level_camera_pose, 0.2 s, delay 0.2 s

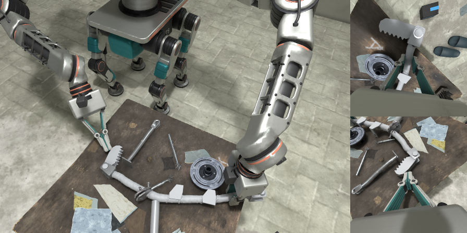R -197 719 431, 36 75 -56, -84 -1 -55, 0. L 190 711 269, -1 100 -1, 14 -1 -99, 22. Camera 750, 3 79 61, 100 -4 0
R451680358536575444416499445000 L548678317499600499514499401022

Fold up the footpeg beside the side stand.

R453680357536575444416499445000 L548678318499600500512500401000
